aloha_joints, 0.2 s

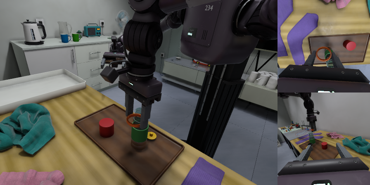R joints -4 64 -15 111 -30 34 -136, 462 -147 193, 33 93 -14, 94 -34 0, 85. L joints 115 45 -121 103 -74 14 -16, 485 231 173, 0 0 -100, 31 -95 0, 52. Torso joints 700. Base. Camera 622 545 427, -36 -81 -46, -93 37 7
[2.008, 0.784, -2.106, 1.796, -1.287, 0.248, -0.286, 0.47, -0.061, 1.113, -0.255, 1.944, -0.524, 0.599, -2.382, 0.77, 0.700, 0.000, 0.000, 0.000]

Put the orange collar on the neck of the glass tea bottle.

[2.034, 0.757, -2.078, 1.886, -1.298, 0.261, -0.173, 0.39, -0.061, 1.114, -0.255, 1.943, -0.524, 0.599, -2.382, 0.77, 0.700, 0.000, 0.000, 0.000]
